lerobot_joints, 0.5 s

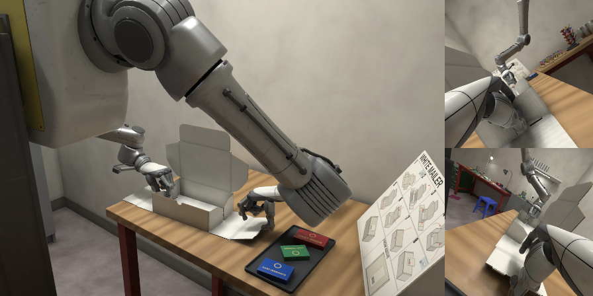R joints 19 41 -35 87 96 -67 -73, 486 -223 38, -12 22 -97, 1 97 22, 32, tips 14 15 123, 17 78 124, 7 47 80, -11 43 71. L joints 28 39 -54 77 128 -53 -97, 480 104 30, -8 -52 -85, 2 85 -53, 0, tips 20 -48 118, 19 -63 127, 7 -48 67, -11 -47 59. Torso joints 914. Base. Camera -362 -635 618, 80 49 -34, 53 -85 1
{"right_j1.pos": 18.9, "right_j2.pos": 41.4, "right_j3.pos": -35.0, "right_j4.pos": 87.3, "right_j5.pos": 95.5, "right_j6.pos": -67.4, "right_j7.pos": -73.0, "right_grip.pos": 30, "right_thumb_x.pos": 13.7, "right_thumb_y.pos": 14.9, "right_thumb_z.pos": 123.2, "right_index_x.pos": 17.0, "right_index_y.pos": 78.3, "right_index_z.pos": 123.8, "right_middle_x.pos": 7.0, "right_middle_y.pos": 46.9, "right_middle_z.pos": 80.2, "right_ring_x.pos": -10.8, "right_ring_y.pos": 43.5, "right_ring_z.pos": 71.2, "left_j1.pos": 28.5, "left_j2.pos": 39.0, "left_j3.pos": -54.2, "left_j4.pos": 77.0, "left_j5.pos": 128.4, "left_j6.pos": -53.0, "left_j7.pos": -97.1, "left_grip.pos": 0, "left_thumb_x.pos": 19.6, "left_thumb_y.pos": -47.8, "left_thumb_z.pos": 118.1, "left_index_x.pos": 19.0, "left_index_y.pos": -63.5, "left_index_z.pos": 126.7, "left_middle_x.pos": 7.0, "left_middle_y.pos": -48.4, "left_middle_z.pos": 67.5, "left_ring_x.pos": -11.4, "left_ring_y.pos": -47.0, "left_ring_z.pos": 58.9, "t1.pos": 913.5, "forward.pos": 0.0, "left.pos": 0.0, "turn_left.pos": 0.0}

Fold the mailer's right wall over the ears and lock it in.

{"right_j1.pos": 19.5, "right_j2.pos": 41.8, "right_j3.pos": -35.2, "right_j4.pos": 92.3, "right_j5.pos": 94.7, "right_j6.pos": -67.2, "right_j7.pos": -68.1, "right_grip.pos": 15, "right_thumb_x.pos": 17.1, "right_thumb_y.pos": 31.4, "right_thumb_z.pos": 120.7, "right_index_x.pos": 16.9, "right_index_y.pos": 78.2, "right_index_z.pos": 123.7, "right_middle_x.pos": 7.0, "right_middle_y.pos": 47.1, "right_middle_z.pos": 79.6, "right_ring_x.pos": -10.8, "right_ring_y.pos": 43.6, "right_ring_z.pos": 71.0, "left_j1.pos": 28.6, "left_j2.pos": 37.5, "left_j3.pos": -54.0, "left_j4.pos": 74.1, "left_j5.pos": 128.9, "left_j6.pos": -54.5, "left_j7.pos": -97.5, "left_grip.pos": 0, "left_thumb_x.pos": 20.6, "left_thumb_y.pos": -64.9, "left_thumb_z.pos": 112.1, "left_index_x.pos": 24.1, "left_index_y.pos": -36.0, "left_index_z.pos": 108.1, "left_middle_x.pos": 7.0, "left_middle_y.pos": -48.4, "left_middle_z.pos": 67.9, "left_ring_x.pos": -11.5, "left_ring_y.pos": -46.5, "left_ring_z.pos": 59.7, "t1.pos": 912.6, "forward.pos": 0.0, "left.pos": 0.1, "turn_left.pos": 0.0}
